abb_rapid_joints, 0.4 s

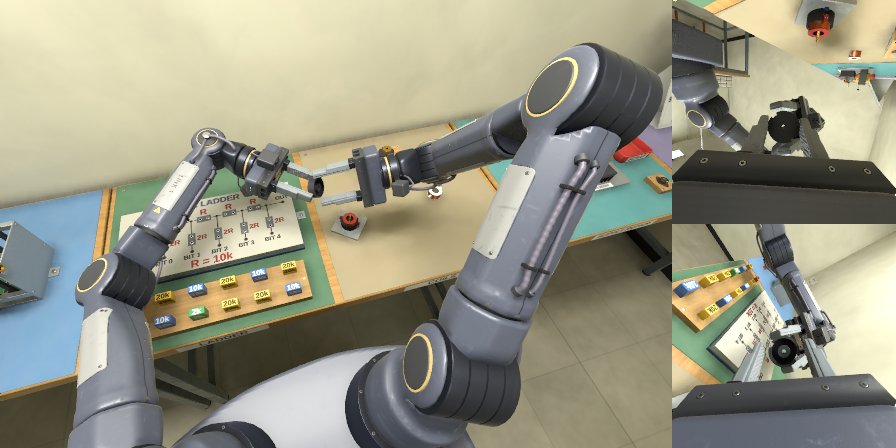R joints 27 32 2 107 62 72 -32, 461 -162 182, 24 95 -20, 40 9 91, 54. L joints 10 99 90 52 148 -89 98, 479 -142 172, -63 -76 -17, 77 -64 1, 41. Torso joints 540. Camera 41 -27 692, 53 -21 -82, -36 -93 0
T_ROB_R: MoveAbsJ [26.8,32.4,1.5,107.4,62.1,71.7,-31.8], vmax, fine, tool0;
T_ROB_R: g_MoveTo 54.4;
T_ROB_L: MoveAbsJ [9.9,99.3,89.9,52.3,147.6,-88.7,97.8], vmax, fine, tool0;
T_ROB_L: g_MoveTo 41.0;
Set_torso [539.8];

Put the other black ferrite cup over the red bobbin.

T_ROB_R: MoveAbsJ [27.4,33.2,0.4,99.6,52.4,78.3,-32.5], vmax, fine, tool0;
T_ROB_L: MoveAbsJ [9.9,99.0,89.7,52.3,147.3,-88.8,97.6], vmax, fine, tool0;
T_ROB_L: g_MoveTo 35.1;
